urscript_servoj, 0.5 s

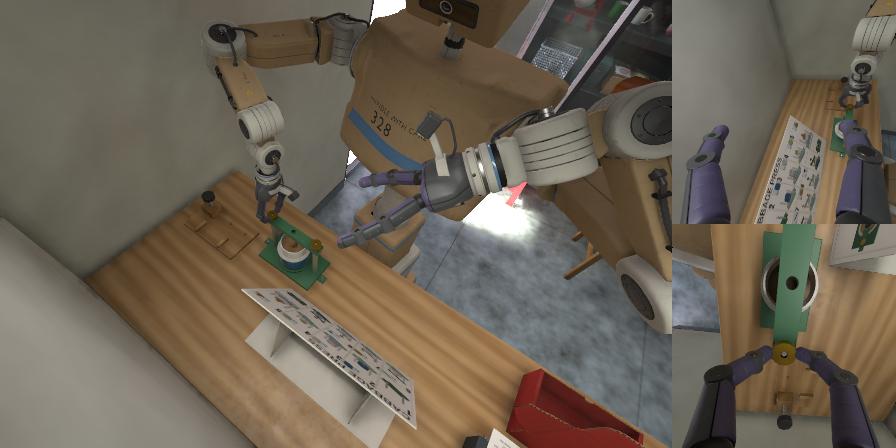R joints 94 25 -107 109 -74 -2 160, 347 -188 180, 0 0 -100, 97 24 0, 24, tips 0 -20 146, 0 20 147. L joints 105 44 -47 124 -83 6 -159, 406 130 559, 54 -61 -58, -83 -49 -26, 126, tips 0 75 146, 0 -74 147. Torso joints 668. Base. Camera 648 287 902, -46 -37 -81, -71 69 9
servoj([1.6387, 0.4279, -1.8674, 1.9042, -1.2926, -0.0351, 2.7868]) # right
rq_move(207) # right
set_thumb([0.000, -0.020, 0.146]) # right
set_index([0.000, 0.020, 0.147]) # right
servoj([1.8301, 0.7731, -0.8248, 2.1560, -1.4487, 0.1105, -2.7673]) # left
rq_move(0) # left
set_thumb([0.000, 0.075, 0.146]) # left
set_index([0.000, -0.074, 0.147]) # left
set_torso([0.668])
set_base([0.000, 0.000, 0.0000])

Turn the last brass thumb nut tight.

servoj([1.6383, 0.4275, -1.8679, 1.9006, -1.2921, -0.0339, 2.7837]) # right
rq_move(180) # right
set_thumb([0.000, -0.027, 0.146]) # right
set_index([0.000, 0.026, 0.147]) # right
servoj([1.8299, 0.7730, -0.8251, 2.1552, -1.4487, 0.1103, -2.7680]) # left
set_base([0.000, 0.000, -0.0001])
